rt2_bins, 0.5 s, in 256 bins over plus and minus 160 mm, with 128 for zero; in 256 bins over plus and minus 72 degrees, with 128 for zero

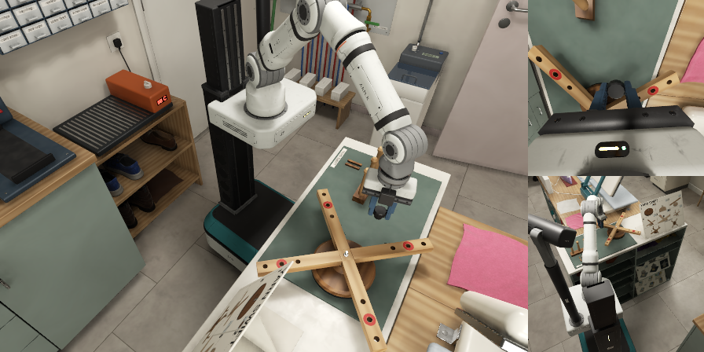R 635 -227 130, -1 0 -100, 94 34 -1, 30. Base. Camera 783 -826 820, -47 52 -71, 76 65 -2

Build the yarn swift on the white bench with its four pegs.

0 124 49 131 128 128 158 254 128 128 128
